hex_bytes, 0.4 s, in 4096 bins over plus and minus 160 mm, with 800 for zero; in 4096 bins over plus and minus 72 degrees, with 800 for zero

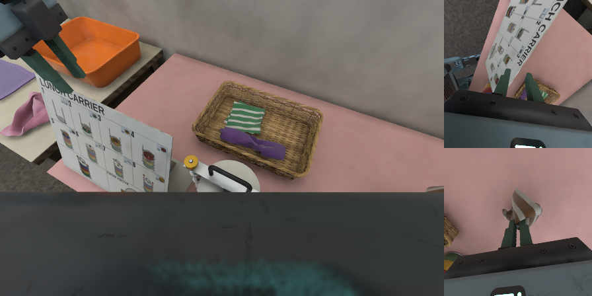R 560 362 105, 0 100 1, 87 0 -49, 9. L -275 210 266, 0 100 0, 16 0 99, 31. Base. Head 0 60. Camera 1352, 0 87 50, 100 0 0

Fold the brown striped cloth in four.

8C459B75A7F87F47F3F0F800800800800800800B70800800800800800
